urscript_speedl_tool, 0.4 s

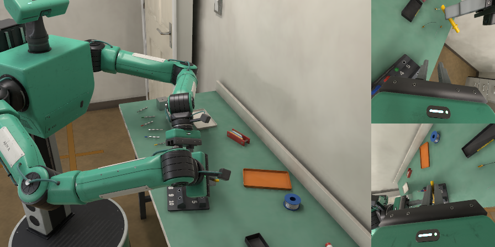R 77 648 774, 43 68 59, 4 64 -76, 7. L 8 689 877, 9 73 -68, -75 -40 -52, 26. Camera 857, 0 51 86, 100 -1 0

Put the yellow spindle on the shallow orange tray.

speedl(in_tool([0.000, 0.000, 0.000, 0.00, 0.00, 0.00]), a=5) # right
rq_move(255) # right
speedl(in_tool([0.031, 0.045, -0.017, -0.08, 0.35, -0.59]), a=5) # left
rq_move(196) # left
